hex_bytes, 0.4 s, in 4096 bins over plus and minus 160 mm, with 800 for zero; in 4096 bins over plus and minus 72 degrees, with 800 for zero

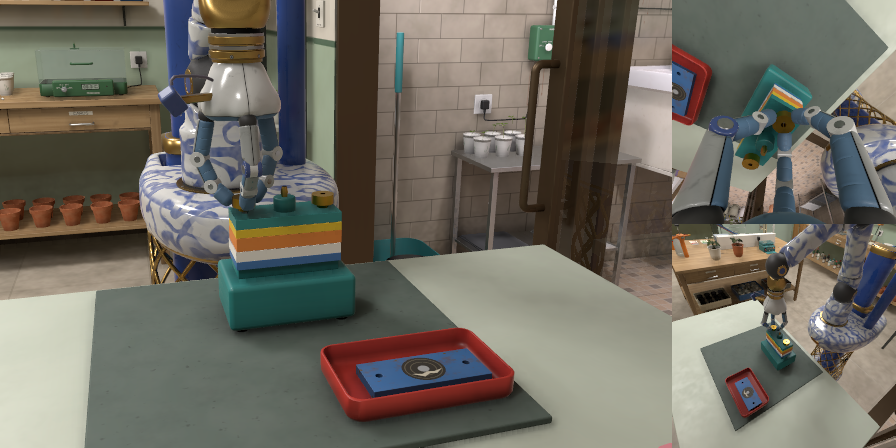R -104 206 753, 1 100 0, -35 0 94, 21, tips 0 -18 146, 16 9 146, -16 10 146. Base. Camera 365, 0 30 95, 100 -1 0

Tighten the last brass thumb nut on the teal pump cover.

8007F98038008034DED0D8007A181D87F83882D79185982C800800800
